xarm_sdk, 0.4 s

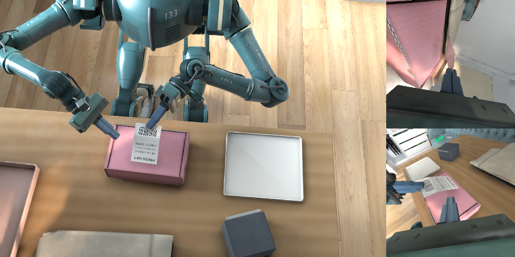R 517 -64 144, 38 73 -56, 89 -47 0, 0. L 478 35 145, 83 -51 -21, 24 -1 97, 0. Base. Camera 1060 195 1315, -44 -3 -90, -8 100 1
right.set_servo_cartesian([516.8, -64.4, 144.2, 179.9, -55.6, 62.4])
right.set_gripper_position(0)
left.set_servo_cartesian([477.5, 35.0, 145.3, 102.4, 6.4, 59.8])
left.set_gripper_position(2)
base.move(0.0, 0.0, 0.0)

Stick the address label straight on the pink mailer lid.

right.set_servo_cartesian([546.9, -5.3, 120.9, 180.0, -55.5, 62.5])
left.set_servo_cartesian([476.7, 35.4, 103.6, 102.5, 6.3, 60.5])
left.set_gripper_position(0)
